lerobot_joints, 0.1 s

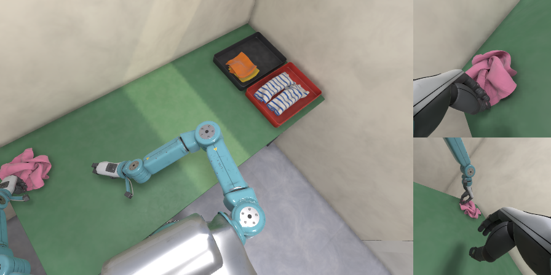R joints 88 17 -107 103 21 -44 77, 484 86 943, 22 22 -95, 68 67 31, 40, tips 15 19 124, 21 74 125, 4 75 125. L joints 68 39 -79 37 91 -33 -13, 635 425 815, -3 0 -100, -100 9 3, 0, tips 15 -40 125, 21 -52 125, 4 -53 125. Torso joints 334. Base. Camera 124 -39 1939, 28 -30 -91, -51 -85 13
{"right_j1.pos": 87.6, "right_j2.pos": 16.8, "right_j3.pos": -106.7, "right_j4.pos": 103.0, "right_j5.pos": 21.1, "right_j6.pos": -43.5, "right_j7.pos": 76.9, "right_grip.pos": 42, "right_thumb_x.pos": 15.0, "right_thumb_y.pos": 19.4, "right_thumb_z.pos": 124.5, "right_index_x.pos": 21.2, "right_index_y.pos": 74.2, "right_index_z.pos": 125.4, "right_middle_x.pos": 4.0, "right_middle_y.pos": 74.7, "right_middle_z.pos": 125.0, "left_j1.pos": 67.8, "left_j2.pos": 39.2, "left_j3.pos": -79.2, "left_j4.pos": 37.2, "left_j5.pos": 91.2, "left_j6.pos": -33.3, "left_j7.pos": -13.3, "left_grip.pos": 0, "left_thumb_x.pos": 15.0, "left_thumb_y.pos": -39.6, "left_thumb_z.pos": 124.7, "left_index_x.pos": 21.0, "left_index_y.pos": -52.1, "left_index_z.pos": 125.4, "left_middle_x.pos": 4.2, "left_middle_y.pos": -52.7, "left_middle_z.pos": 125.0, "t1.pos": 334.0, "forward.pos": 0.0, "left.pos": 0.0, "turn_left.pos": 0.0}

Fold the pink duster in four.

{"right_j1.pos": 87.6, "right_j2.pos": 16.8, "right_j3.pos": -106.7, "right_j4.pos": 102.9, "right_j5.pos": 21.2, "right_j6.pos": -43.5, "right_j7.pos": 76.8, "right_grip.pos": 41, "right_thumb_x.pos": 14.9, "right_thumb_y.pos": 19.6, "right_thumb_z.pos": 124.4, "right_index_x.pos": 21.3, "right_index_y.pos": 74.8, "right_index_z.pos": 125.5, "right_middle_x.pos": 4.2, "right_middle_y.pos": 74.2, "right_middle_z.pos": 125.3, "left_j1.pos": 67.6, "left_j2.pos": 39.0, "left_j3.pos": -79.2, "left_j4.pos": 36.8, "left_j5.pos": 91.3, "left_j6.pos": -33.4, "left_j7.pos": -13.6, "left_grip.pos": 0, "left_thumb_x.pos": 15.0, "left_thumb_y.pos": -45.7, "left_thumb_z.pos": 124.7, "left_index_x.pos": 21.0, "left_index_y.pos": -47.0, "left_index_z.pos": 124.5, "left_middle_x.pos": 4.1, "left_middle_y.pos": -48.7, "left_middle_z.pos": 125.5, "t1.pos": 333.9, "forward.pos": 0.0, "left.pos": -0.1, "turn_left.pos": 0.0}
